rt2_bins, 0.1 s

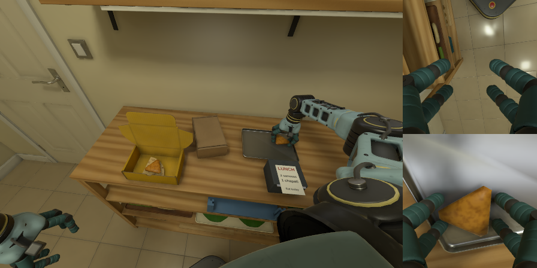R 395 -638 878, 0 0 -100, 78 63 0, 57, tips 19 -37 131, 19 37 131, -19 36 131, -19 -37 131. L 358 238 1005, 0 -16 -99, -71 70 -12, 44, tips 18 30 131, 19 -30 131, -19 -30 131, -19 30 131. Base. Head -28 46. Camera 123 -38 1472, 61 -32 -73, -47 -88 0

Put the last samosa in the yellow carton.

0 128 128 128 128 128 128 156 128 133 128 128 123 128 128 123 128 128 133 128 128 128 128 128 128 128 155 128 128 128 128 128 128 128 128 128 128 128 128 128 128 128 128 128
